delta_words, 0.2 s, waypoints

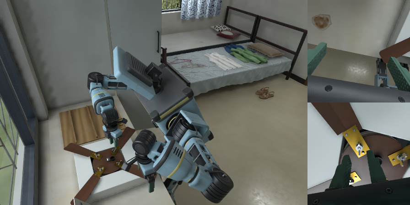R -232 944 918, -1 100 1, 77 1 -64, 29. L -31 783 567, 0 100 1, -40 0 92, 110. Base. Camera 1089, 0 58 82, 100 0 0

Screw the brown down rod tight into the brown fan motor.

R left 24 up 6 away 61 tipaway 1 ccw 13 open 3 L right 0 tipaway 0 B500500500
